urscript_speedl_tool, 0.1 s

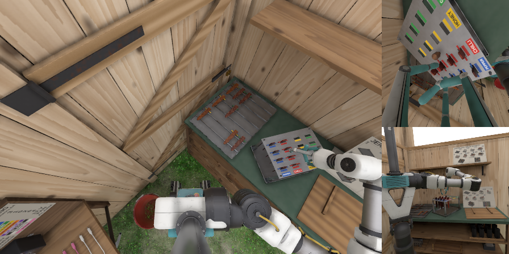R 526 801 219, -4 92 40, -83 19 -53, 52, tips 0 -27 199, -38 -22 122, -23 14 199. Base. Camera 1034, -1 91 42, 100 1 0

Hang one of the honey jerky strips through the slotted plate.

speedl(in_tool([-0.212, -0.043, 0.087, 0.19, 0.06, 0.32]), a=5)
rq_move(179)
set_thumb([0.000, 0.000, 0.000])
set_index([0.000, 0.000, 0.000])
set_middle([0.000, 0.000, 0.000])
set_base([0.000, 0.000, 0.00])
